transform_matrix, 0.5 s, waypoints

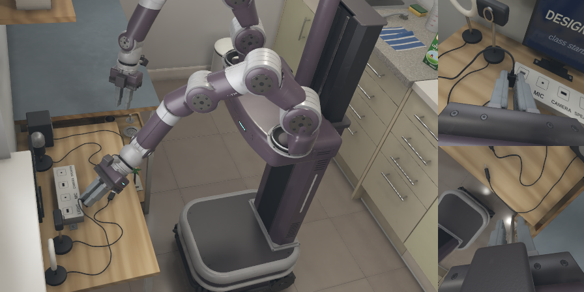R 442 -232 776, 14 18 -97, 78 -63 0, 22. L 604 84 698, 77 29 -58, 35 -94 -1, 15. Base. Camera 694 983 1806, -34 -64 -69, -93 33 15
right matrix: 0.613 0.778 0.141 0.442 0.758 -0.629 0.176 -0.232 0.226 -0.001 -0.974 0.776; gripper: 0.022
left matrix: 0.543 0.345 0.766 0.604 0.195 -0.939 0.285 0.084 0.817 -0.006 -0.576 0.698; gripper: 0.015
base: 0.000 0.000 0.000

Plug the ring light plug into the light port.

right matrix: 0.613 0.778 0.141 0.442 0.758 -0.629 0.176 -0.232 0.225 -0.001 -0.974 0.776
left matrix: 0.331 0.105 0.938 0.635 0.032 -0.994 0.100 0.078 0.943 -0.003 -0.333 0.696; gripper: 0.000
